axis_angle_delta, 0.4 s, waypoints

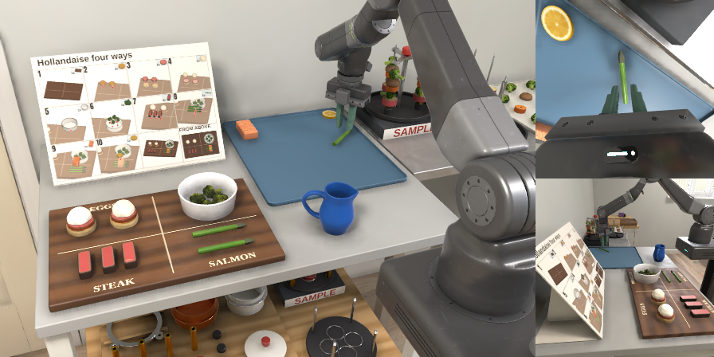R 721 -92 51, 0 0 -100, -79 -61 0, 21. Base. Camera -384 551 696, 78 -30 -55, -34 -94 3

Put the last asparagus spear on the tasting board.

position: 0.7 -0.4 -3.1; rotation: 0.43 0.85 -0.29 0.1; gripper: 1.8
base: 0.0 0.0 0.0
